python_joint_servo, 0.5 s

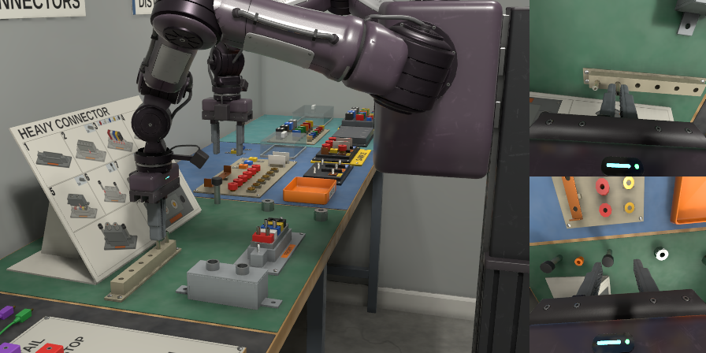R joints 124 42 -133 94 -69 23 -132, 522 -277 132, 0 0 -100, -100 0 0, 47. L joints 109 20 -125 90 -62 18 -22, 520 111 59, 0 0 -100, 0 100 0, 7. Torso joints 740. Base. Camera 11 1108 464, 28 -92 -26, -96 -29 0
right.servo_j([2.156, 0.731, -2.318, 1.647, -1.203, 0.394, -2.308])
right.gripper.move(0.047)
left.servo_j([1.906, 0.357, -2.183, 1.570, -1.080, 0.310, -0.379])
left.gripper.move(0.007)
torso.move(0.740)
base.move(0.000, 0.000, 0.000)

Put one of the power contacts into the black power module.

right.servo_j([2.156, 0.732, -2.319, 1.648, -1.203, 0.394, -2.308])
left.servo_j([1.979, 0.346, -2.098, 1.723, -1.140, 0.319, -0.228])
left.gripper.move(0.000)
